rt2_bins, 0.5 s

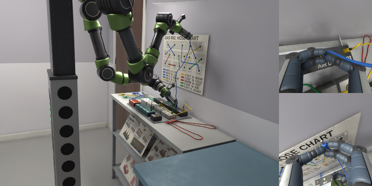R 648 12 1357, 88 -11 -47, -26 -93 -27, 0, tips 0 -8 129, 12 13 132, -12 2 129. L 622 55 907, 60 -35 -72, -29 -93 21, 0, tips 0 7 127, 12 -9 130, -12 -5 128. Base. Camera -216 -1117 1334, 41 88 -24, 91 -42 3

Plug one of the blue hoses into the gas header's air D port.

0 115 100 108 130 152 121 254 128 128 128 128 128 128 128 128 128 84 154 155 128 128 128 221 128 130 128 128 127 128 128 127 128 128 128 128
